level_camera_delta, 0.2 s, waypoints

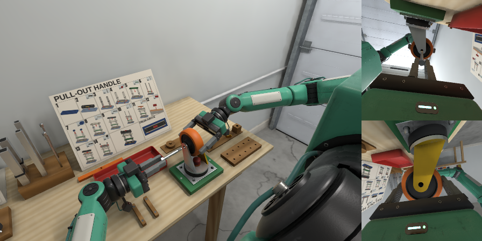R 30 468 529, -73 36 -58, 63 -1 -78, 99. L -76 475 447, 79 -3 61, -61 0 79, 16. Base. Camera 598, -1 58 82, 100 2 0

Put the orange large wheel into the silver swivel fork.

R500504500500500500490 L500500500500500500484
